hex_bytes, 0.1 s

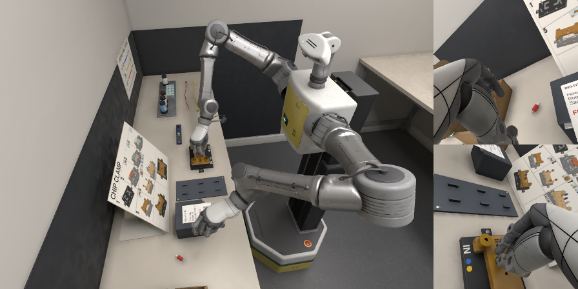R -95 829 852, 0 100 0, -53 0 -85, 0, tips 17 43 134, 25 55 134, 6 54 134, -11 44 65. L -51 749 395, -30 94 -16, 83 33 45, 34, tips 14 -16 125, 16 -86 127, 7 -47 80, -11 -43 71. Base. Camera 891, -2 67 74, 100 2 0

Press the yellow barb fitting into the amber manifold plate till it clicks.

8027FC7E9800800800FFF800800800800800800800800800800800800800800800800800800ABD800800800800800800800800800800800800800800800
